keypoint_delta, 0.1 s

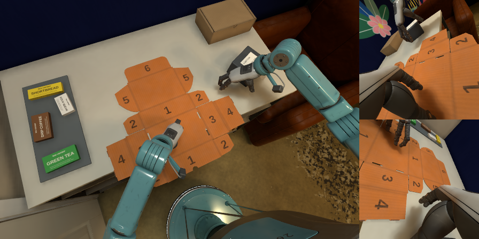R 272 635 347, 21 98 -1, -96 21 19, 96, tips 15 -12 123, 21 104 125, 4 106 125. L 28 665 142, -2 100 -2, -43 -3 -90, 65, tips 15 -11 128, 21 -85 129, 4 -97 126. Base. Camera 1454, 8 95 32, 100 -8 0

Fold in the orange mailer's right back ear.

R513494519509493550509502474t500500500i500502499m500500500 L513520502488501491517499514t500518497i500483497m500496500 B500500500
